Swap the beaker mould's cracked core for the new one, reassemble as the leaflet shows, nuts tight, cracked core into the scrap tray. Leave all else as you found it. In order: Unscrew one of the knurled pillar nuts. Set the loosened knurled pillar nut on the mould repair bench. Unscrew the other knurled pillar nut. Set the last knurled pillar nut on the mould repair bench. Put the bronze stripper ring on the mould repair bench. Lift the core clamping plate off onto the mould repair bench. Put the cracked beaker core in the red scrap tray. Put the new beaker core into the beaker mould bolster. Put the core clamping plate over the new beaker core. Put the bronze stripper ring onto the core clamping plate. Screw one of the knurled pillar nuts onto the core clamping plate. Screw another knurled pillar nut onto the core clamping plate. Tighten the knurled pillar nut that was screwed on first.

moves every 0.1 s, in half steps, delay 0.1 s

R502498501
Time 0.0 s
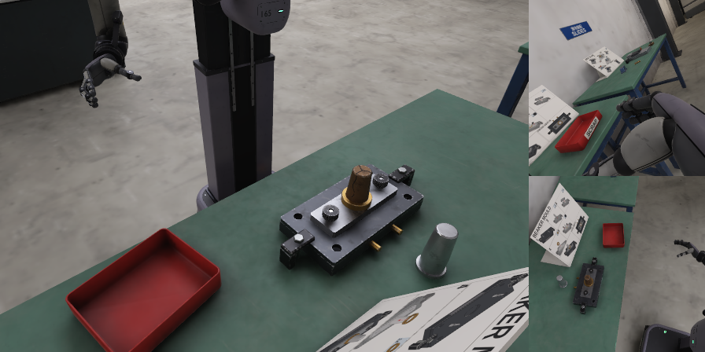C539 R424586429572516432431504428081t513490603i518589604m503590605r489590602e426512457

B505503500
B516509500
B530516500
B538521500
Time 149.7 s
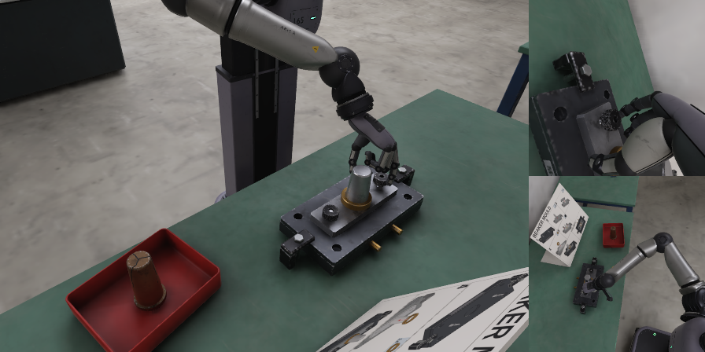C539 R548609388488597479586500448035t513510605i511579605m506537562r492533555e464538425

R477498521i501484500
R501498529i502486500
R523498524i502493500
R532500520i501502501
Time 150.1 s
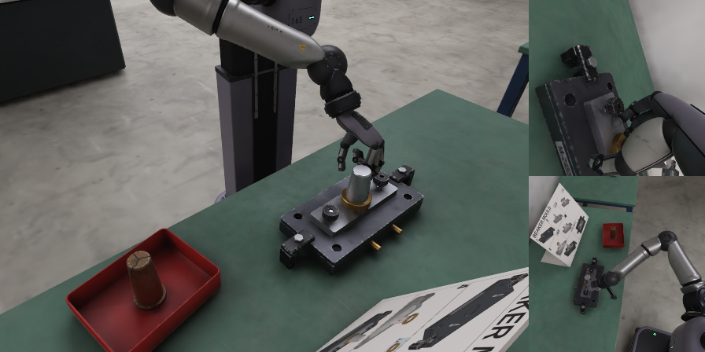C539 R545609392488597479585500448026t513510605i512560605m506537562r492533555e462538425

R535500519i501507501
R539502517i500512501
R545502507i500515501
R541502495i500517501
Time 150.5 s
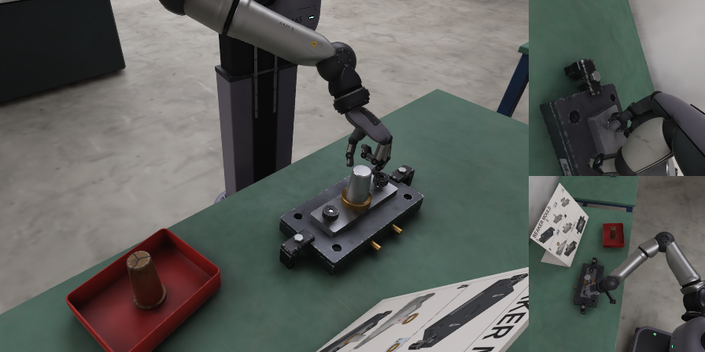C539 R551609395488597479586500448024t513510605i514557604m506537562r492533555e467537424

R525502482i499519501
R500500477
R480498483i499499500
R469498486i500494500
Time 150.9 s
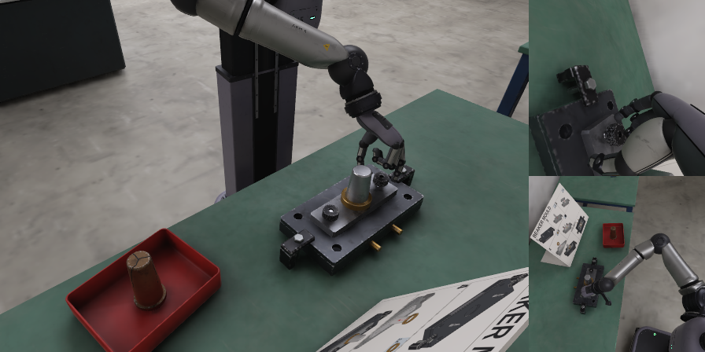C539 R552609391488597479586500448033t513510605i513575605m506537562r492533555e469537424

R468498487i500494500
R463500487i499492500e465510507
R457500494i499488500
R461500506i499485500
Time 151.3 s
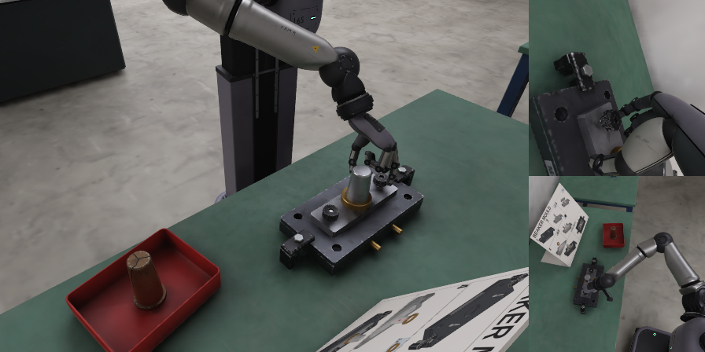C539 R548609389488597479586500448035t513510605i512579605m506537562r492533555e464538425

R476498520i501483500
R501498529i502486500
R523498524i502493500
R532500520i501502501
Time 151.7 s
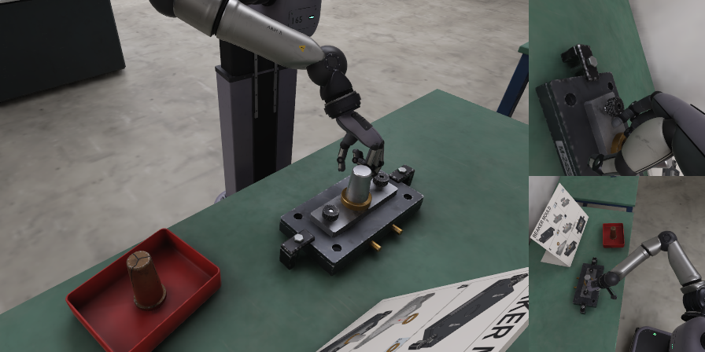C539 R545609392488597479585500448026t513510605i512560604m506537562r492533555e462538425

R535500519i500507501
R539500517i500512501
R545502507i500515501
R541502495i500517501
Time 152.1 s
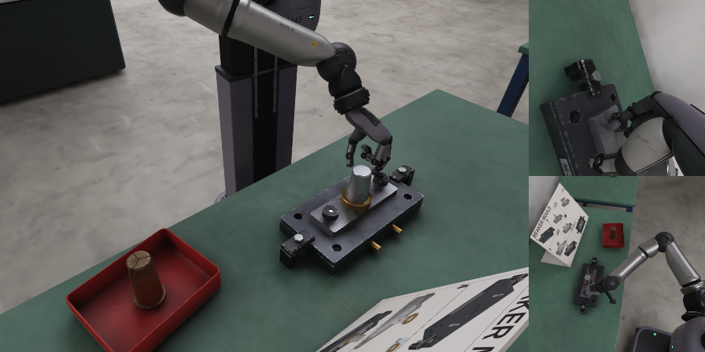C539 R551609395488597479586500448024t513510605i514557604m506537562r492533555e467538424

R525502482i499520501
R500500477
R479498480i499499500
R469496486i500494500
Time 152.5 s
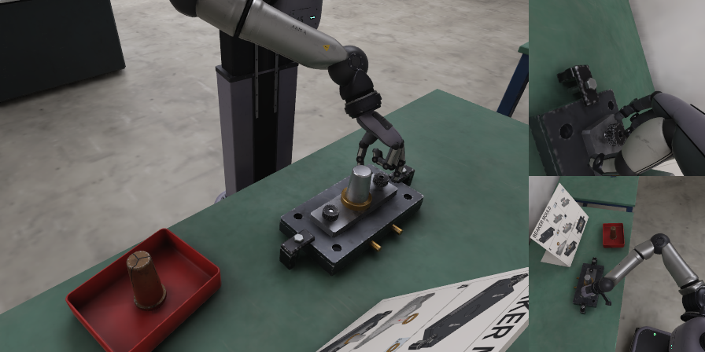C539 R552610391488597479586500448034t513510605i513575605m506537562r492533555e469538424

R468498487i500493500
R464500490i499492500
R457500494i499488500
R460500508i499485500
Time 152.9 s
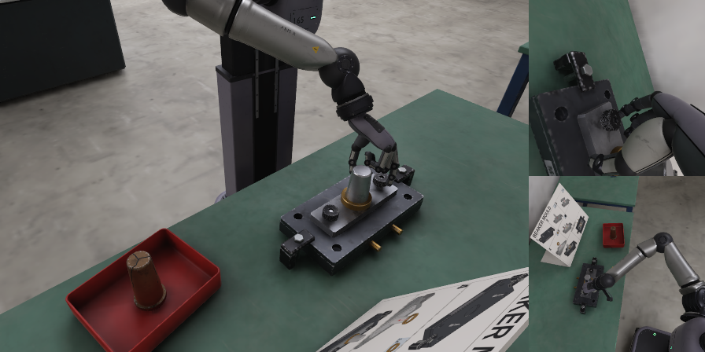C539 R548610389488597479586500448035t512510605i511579605m506537562r492533555e465538425

R476498520i501484500
R501498529i502487500
R523500524i502494500
R532500520i501503501
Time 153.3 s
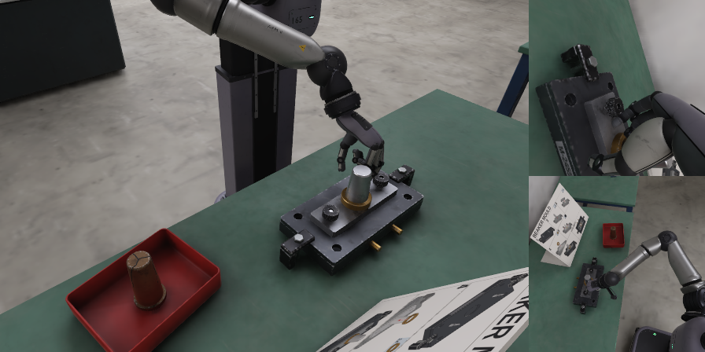C539 R545609392488597479585500448026t513510605i512560605m506537562r492533555e462538425

R535502519i500508501
R539502517i500512501e531504491
R545502507i500515501e537506490
R541502495i500517501
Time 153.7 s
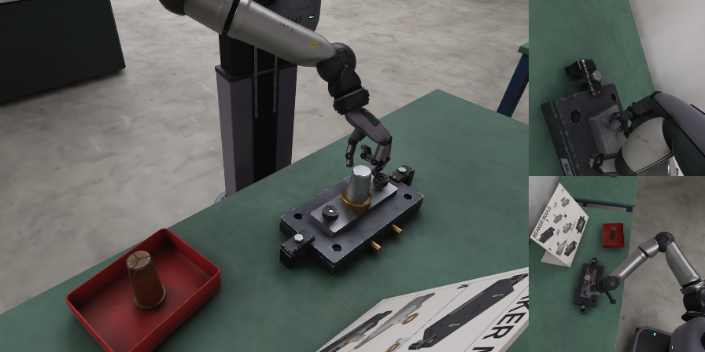C539 R551610395488597479586500448025t513510605i514558605m506537562r492533555e467538424

R523500481i499519500
R500500477
R481498481i499499500
R474498489i500494501
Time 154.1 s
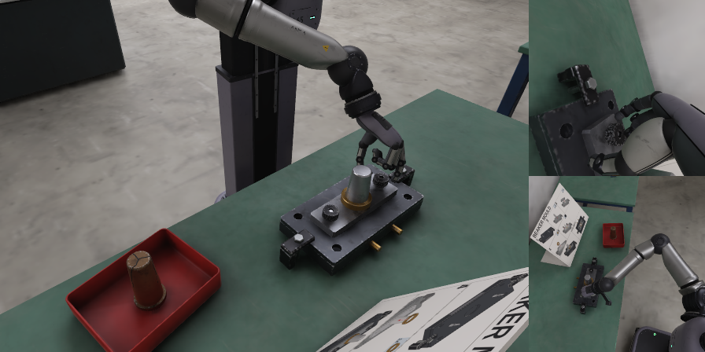C539 R552610391488597479586500448034t513510605i513576605m506537562r492533555e469538423

Ri500493501
Ri500492500
Ri499489500
Ri499487500
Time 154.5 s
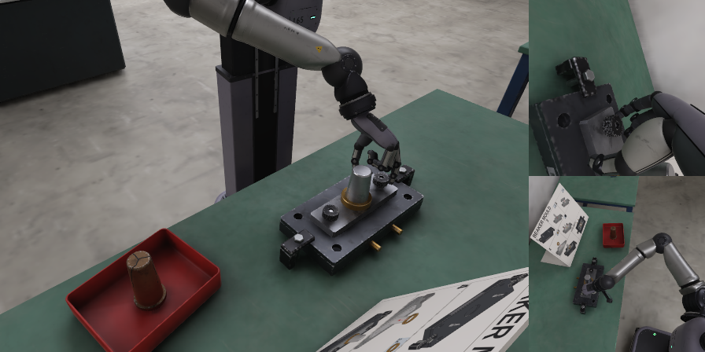C539 R551610390488597479586500449034t512510605i513577605m506537562r492533555e467538424

Ri499486500
Ri499484500
Ri499483499
Ri500482499
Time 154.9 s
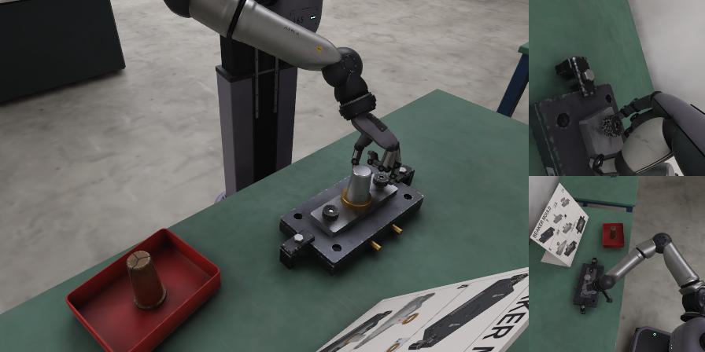C539 R551610390488597479586500449034t513510605i512576605m506537562r492533555e467538424

Ri500481499
R490498501i501480499
R482498498i501479498
R471500494i502478498
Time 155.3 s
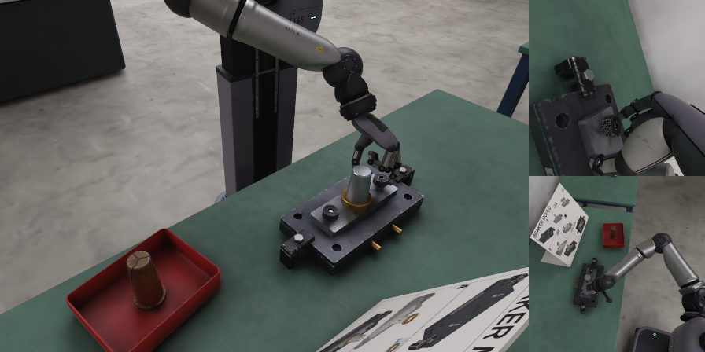C539 R551610390488597479586500449033t513510605i512575605m506537562r492533555e467538424

R459500498i502477498
R457500509i503476498
R472500523i503479497
R495498523i501500500
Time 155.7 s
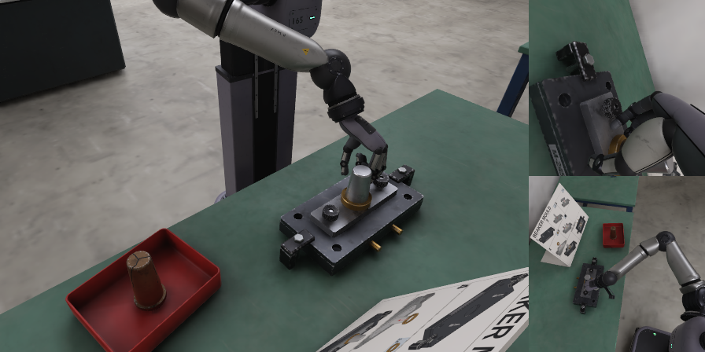C539 R544610390488597479586500448022t513510605i514552603m506537562r492533555e462538425

R516500519i499513502
R529500518i499516503
R532498520
R540498520i500512501
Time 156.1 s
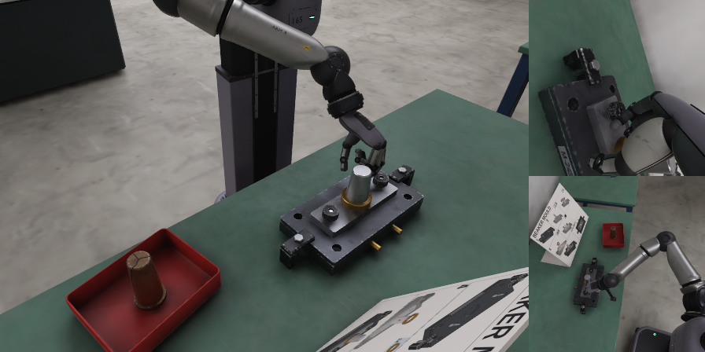C539 R546610393488597479585500448025t513510605i513558605m506537562r492533555e464538425

R546500512i500515501
R545502500i500517501
R530502486i499520501
R510502476i499516499
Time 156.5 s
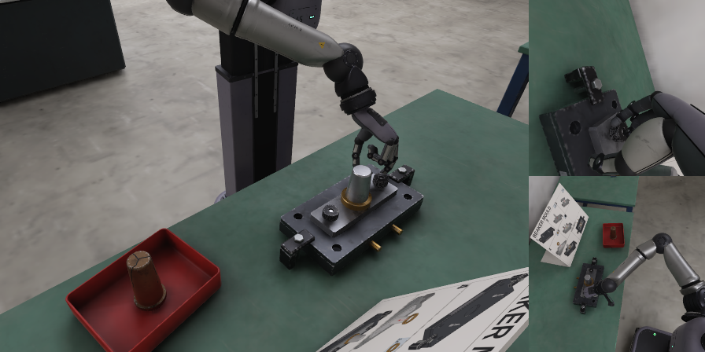C539 R553610394488597479586500448032t513510605i513572606m506537562r492533555e470537423

R488498481i499500500
R474496484i500494500
R469496486i500492500
R466500486i500493500
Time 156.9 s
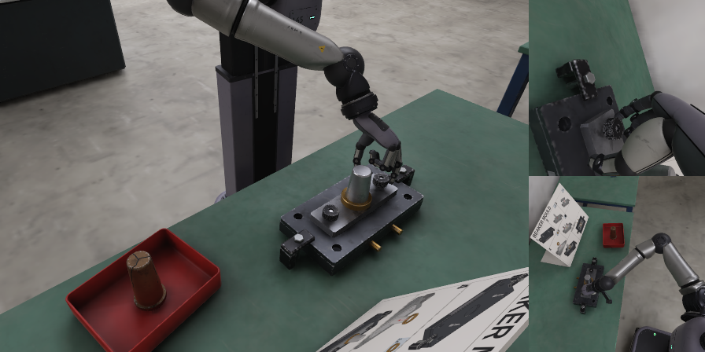C539 R551610390488597479586500449034t513510605i513577605m506537562r492533555e468537424

R460500492i499490500e461510509
R457500501i499487500
R469500516i500485500
R489498526i502484500
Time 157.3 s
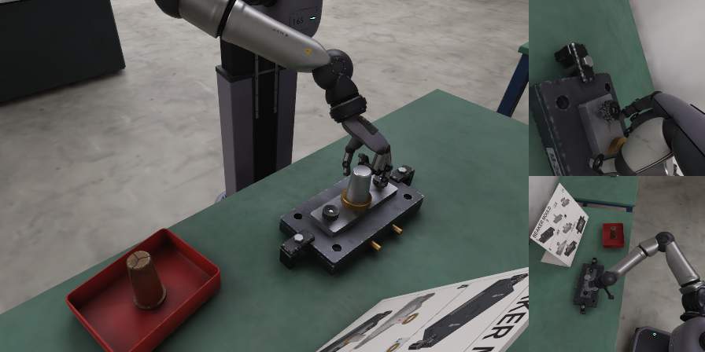C539 R545610389488597479585500448031t513510605i511570605m506537562r492533555e462539425

R514498527i502490500
R531498522i501498500
R535500519i500505501
R536502518i500510501
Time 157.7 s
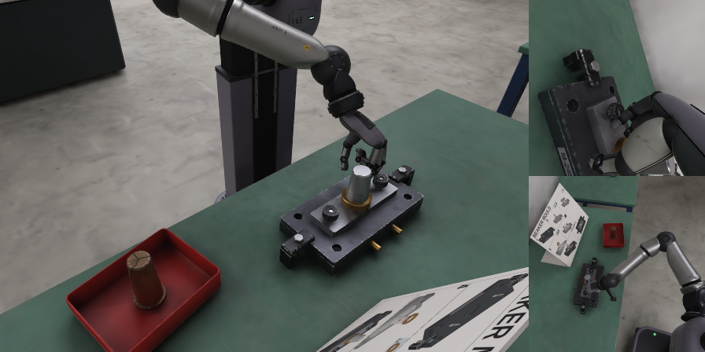C539 R547610393488597479585500448024t513510605i513556604m506537562r492533555e464538425

R542502512i500514502
R544502501i500517501
R532502487i500519501
R512502477i499517500
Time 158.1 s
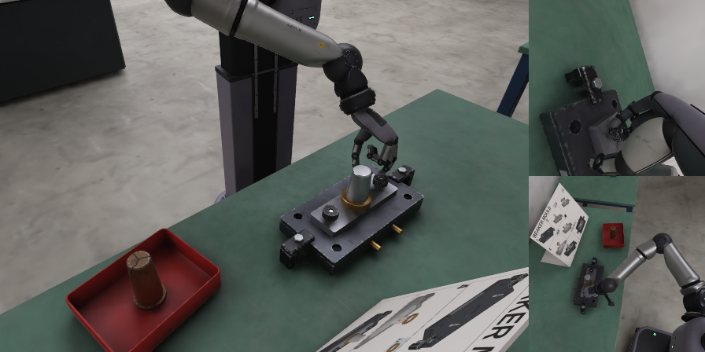C539 R553610394488597479586500448031t513510605i513570605m506537562r492533555e470538423

R487500480i499503500
R474498484i499495500
R473496486
R476498485i500493500
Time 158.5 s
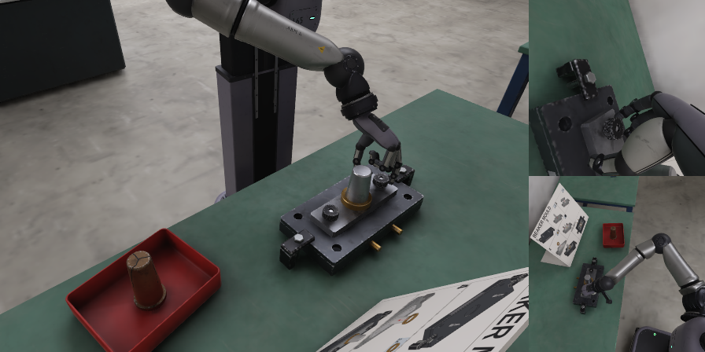C539 R551610390488597479586500449034t513510605i513576605m506537562r492533555e468538424

R472500488i499491500
R468500494i499489500
R465500504i500487500
R468498513i501486500
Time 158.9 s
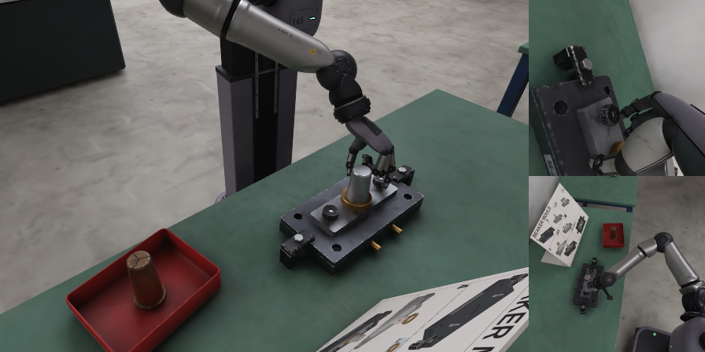C539 R547610388488597479586500448033t513510605i511573605m506537562r492533555e464538425

R482498522i502488500
R499498525i502493500
R514500523i501502500
R523500519i500506500
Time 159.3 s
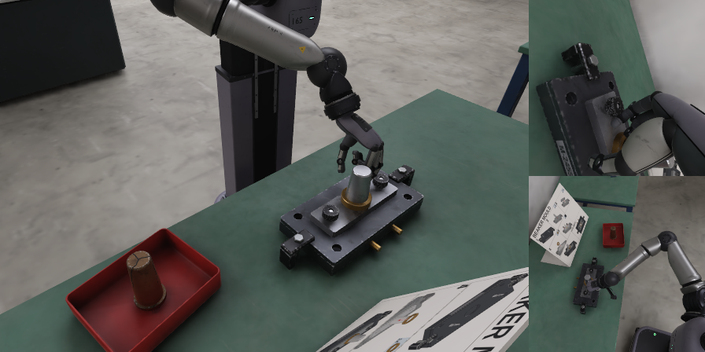C539 R545610391488597479586500448026t513510605i513561605m506537562r492533555e462538425

R528500520
R532500520i500510501
R537500516i500512501
R539500510i500515501
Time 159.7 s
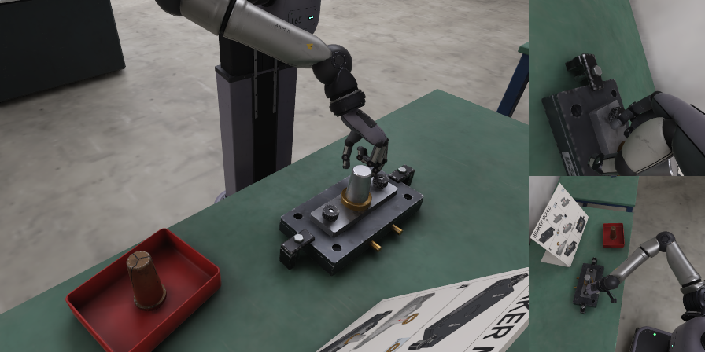C539 R548610394488597479585500448025t513510605i513559604m506537562r492533555e465538425

R539502498i500517501e531504491
R534500491i500517500e529508492
R518500483i499511499e518508494
R503498480i500497500e503502499
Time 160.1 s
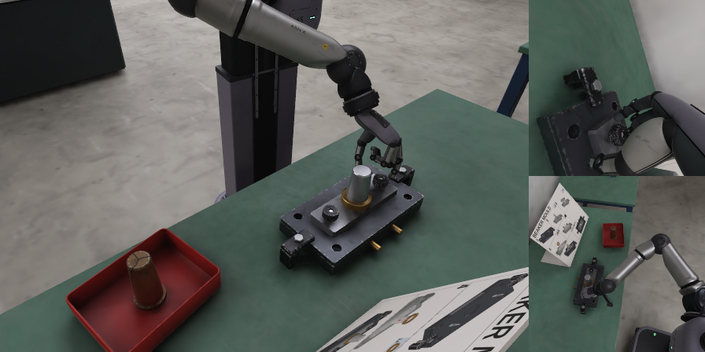C539 R554610393487597479586500448034t513510605i513577605m506537562r492533555e470538423

R487498483i500493500
R481498486i500492500
R484498492
Ri499496500
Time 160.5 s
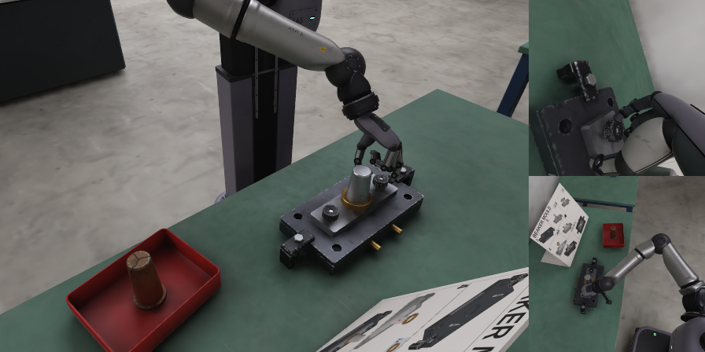C539 R552610391488597479586500449033t513510605i514574605m506537562r492533555e468538424

Ri498494500
Ri498492500
Ri499490500
Ri499494501
R497500498503494499500t500504500i500498501
R498500496507480500500i500499500
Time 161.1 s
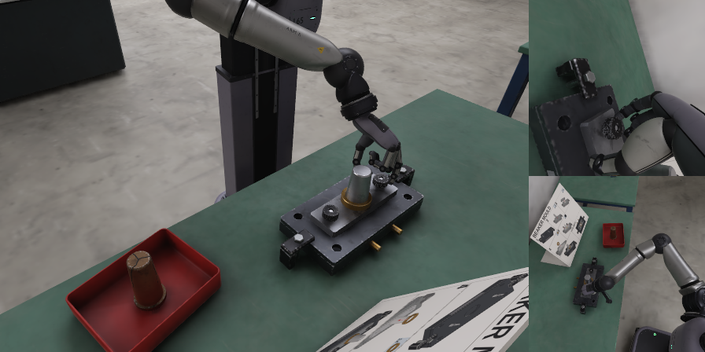C539 R552610391488597479586500449033t513510605i513575605m506537562r492533555e468538424

R500500496512468500500i500501500
R505500496513462498500t500499500
R508498495514460497500t500503500i500495501m500500499
R510496495514458497500t501509499i501488500m500500497r500500498
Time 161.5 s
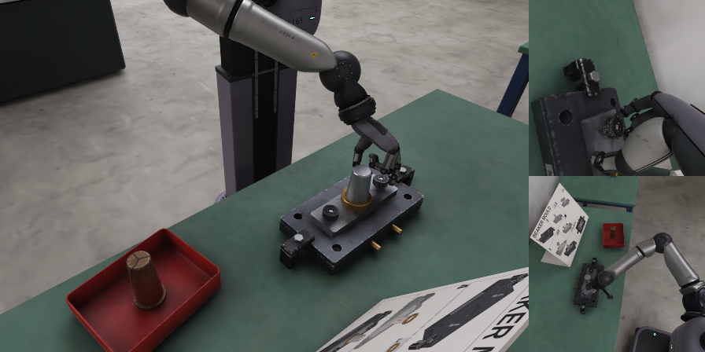C539 R552611390491598484593502464031t513513605i513576605m506537562r492533555e467538424

R511498493514458497500t501515497i501483499
R511498493514456497500t501513497i501486499m500500497r500500497
R509498494515456495500t501513497i501485498m500500497
R508498495515456495500t499490502i499498500m500500503r500500502
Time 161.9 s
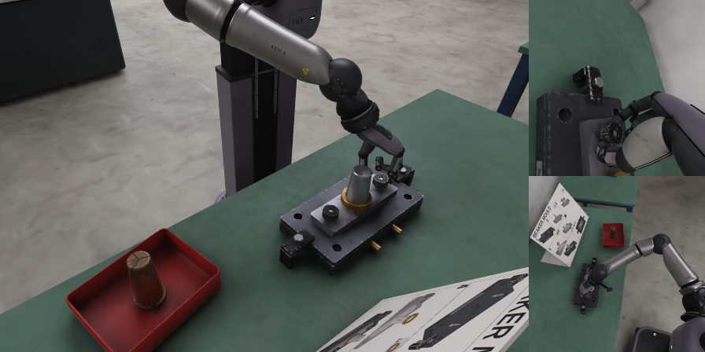C539 R554611388496599490599503487011t514527602i513563605m506537559r492534553e469542423

R508498495515458495500t499487503
R508498495514458497500t498486502i499501500
R508498498511466497500t499494501
Rt500499500
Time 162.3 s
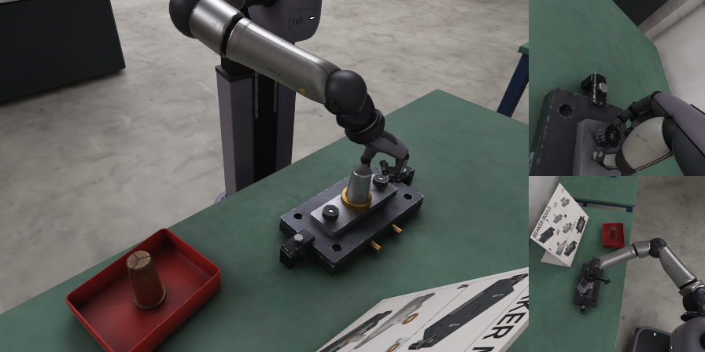C539 R555611387499600498599501511023t513515605i512563605m506537562r492533555e472548422

hold
hold
Rt500501500
hold
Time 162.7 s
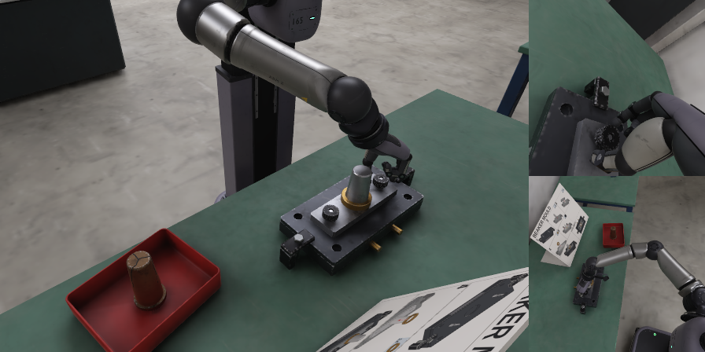C539 R555611387500600500599500517022t513515605i512563605m506537562r492534555e474549422

Rt500506500i500495500
Rt500513500i501488500
Rt500510498i501491498m500500499
Rt500501500i500497500m499500500
Rt501511497i502489497
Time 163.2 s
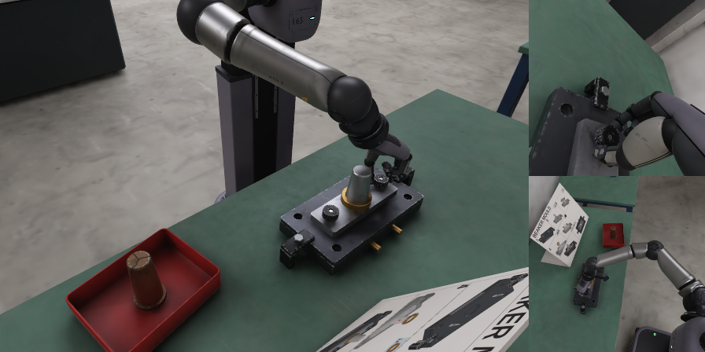C539 R555611387500600500599500517014t513520605i513557605m505537562r492534555e474549422

Rt502524492i503477492m500500498r500500498
Rt504535485i506468484m500500497
Rr500500497
Rm500500497
Ri506469485r500500498
Rm500500497r500500498
hold
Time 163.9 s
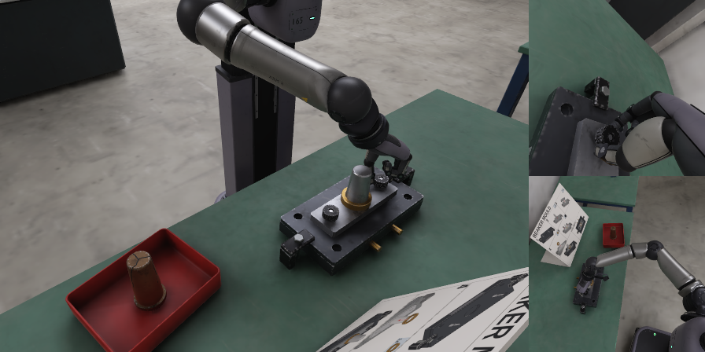C539 R555611387500600500599500517011t513522605i513555605m505537557r492534551e474549422

Rm500500498r500500498
Rm500500498r500500498
hold
Rm500500498r500501498
hold
R501496503
hold
Rt503533485m500501499r500501499
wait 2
R501496503500502500500
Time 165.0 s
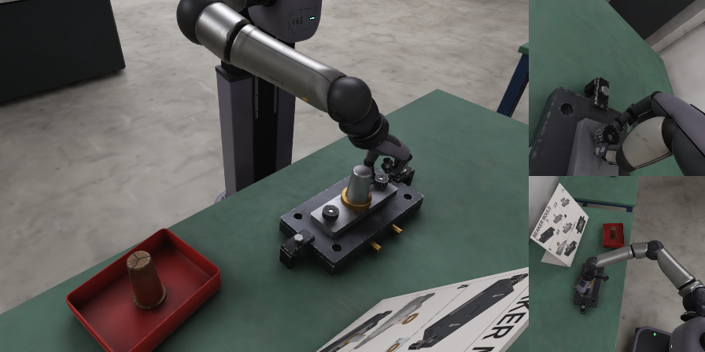C539 R555611387500600500599500517012t513522605i513555605m505538553r492535547e473549422

R501496503500514500500
R501496503500528500500
R501496503498538499500
R501496503498542499500e478480505
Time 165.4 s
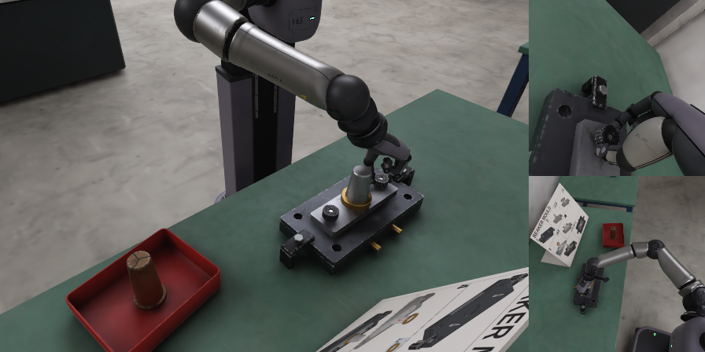C539 R555611388500600500600500505012t511523604i513555605m505538553r492536547e472547422

R501496503500542500500
R501496503501540498500
R502496501501528498500t509533485r499501500
hold
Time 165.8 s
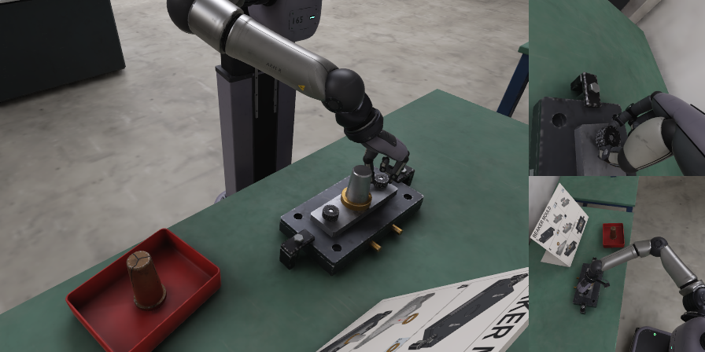C539 R555611388500600500599500484011t507523604i514555605m505538553r492536547e469544423

hold
hold
Rt512533485
hold
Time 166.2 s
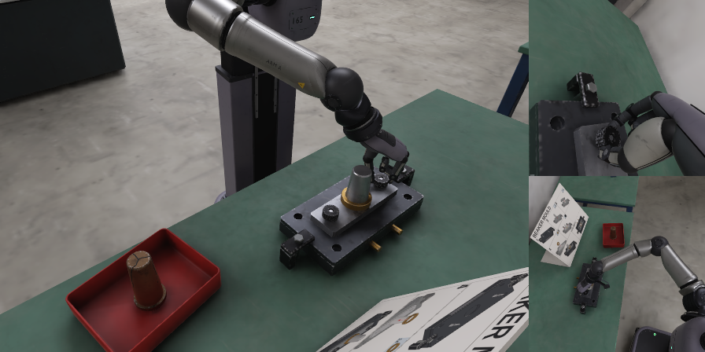C539 R555611388501600501598499481011t508523604i514555605m505538553r491536547e469543423

R500496500499510502500
R501496503499524502500
R501496503499534502500
R501496503500540500500
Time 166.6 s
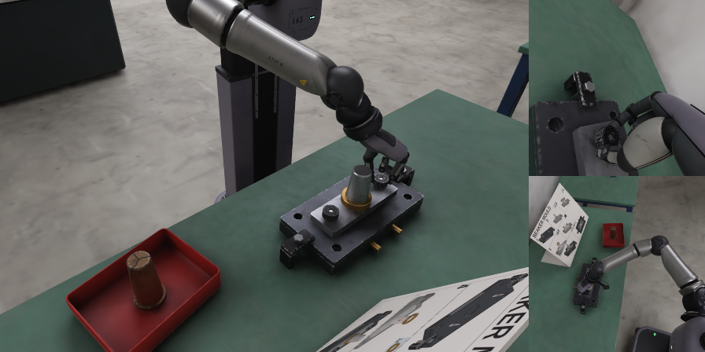C539 R555611388500600500596500472011t510523604i514555605m505538553r491536547e470540423

R499496502500542500500e509464505
R499496502498544499500t512533485
R500496500498536499500
R500496500500524500500
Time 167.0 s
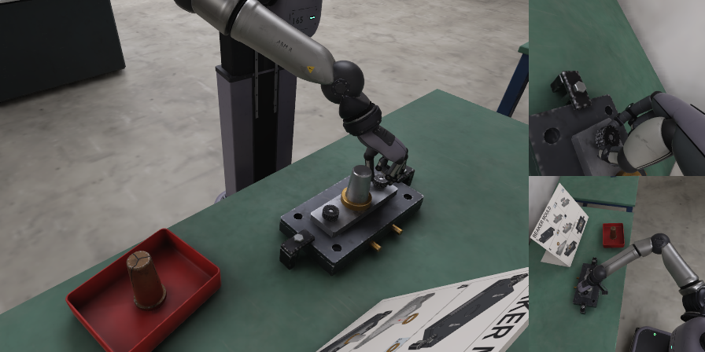C539 R555611388500600500587500451011t508523604i514555605m505538553r491536547e472535424

Rt514533484
R499496502500506500500
hold
hold
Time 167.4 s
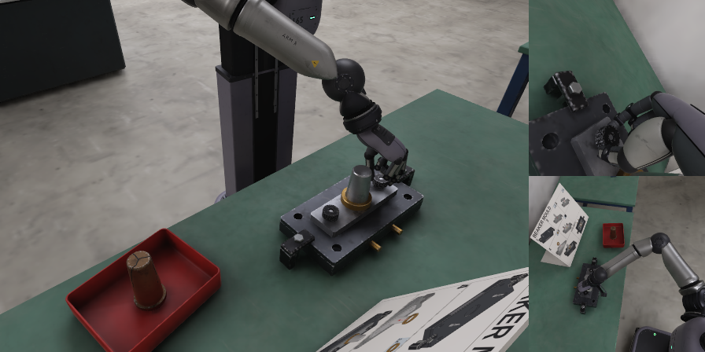C539 R555611388500600500585500448011t509523604i515555605m505538553r491536547e472534424

Rt515533484
Rt511525491i502476490
R501494503t504507498i500493498
R501494503t499499500i499501500
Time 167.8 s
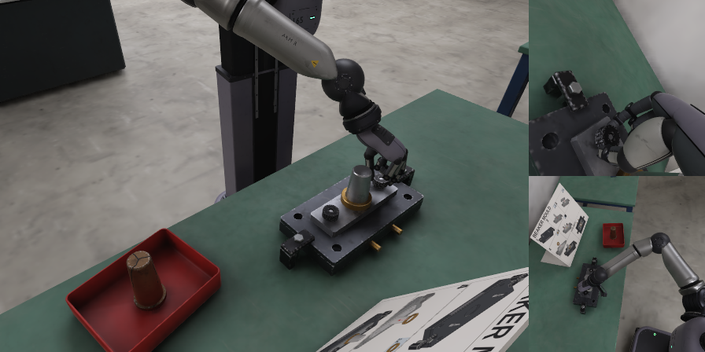C539 R555611387501600500585499447012t509523604i517556606m505538553r491536547e472534424

Rt500498500i499502500
Rt500497500i499503500
Rt501495500i500504500
R501492503t502491500i498509500m500499504r500499504
